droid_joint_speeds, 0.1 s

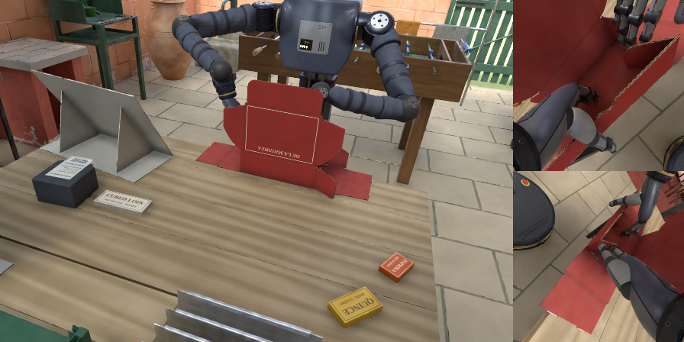R joints 83 46 -99 99 91 -57 -46, 513 -175 849, 16 -29 -94, -5 95 -30, 30, tips 55 104 74, 27 143 98, 4 154 101, -18 145 97, -40 122 87. L joints 43 30 -64 111 28 -85 54, 476 65 805, -14 3 -99, -97 21 14, 94, tips 15 8 124, 21 -101 126, 4 -101 125, -12 -102 121, -28 -101 104. Torso joints 673. Base. Camera 1594 269 1422, -81 -26 -52, -33 94 5

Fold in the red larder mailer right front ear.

[0.07, -0.28, -0.03, 0.07, -0.17, -0.17, 0.27, 0.69, 0.000, 0.000, 0.000, 0.000, 0.000, 0.000, 0.006, -0.019, 0.018, 0.000, 0.000, 0.000, 0.000, 0.000, 0.000, 0.00, 0.00, 0.00, 0.00, 0.00, 0.00, 0.00, 0.02, -0.004, -0.010, 0.001, 0.000, 0.000, 0.000, 0.000, 0.000, 0.000, 0.000, 0.000, 0.000, 0.000, 0.000, 0.000, 0.000, 0.000, 0.000, 0.00]
